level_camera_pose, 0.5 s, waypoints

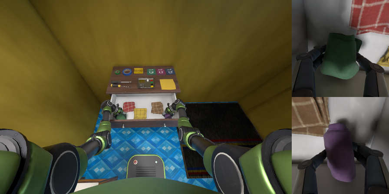R 231 962 442, 1 100 0, 99 -1 13, 46, tips 0 -32 146, 12 31 147, -12 31 147. L -267 960 434, 0 100 0, 99 0 13, 56, tips 0 38 147, 12 -35 148, -12 -36 148. Base. Head 0 54. Camera 984, 0 81 58, 100 0 0
R558740361501600500599499513046t500500500i500500500m500500500 L433740359500600500599500513056t500500500i500500500m500500500 B500500500 E500500

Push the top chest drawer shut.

R559740361500600500599499513068t500489499i500511499m500511499 L435740359500600500599500513084t500514499i500485498m500485498
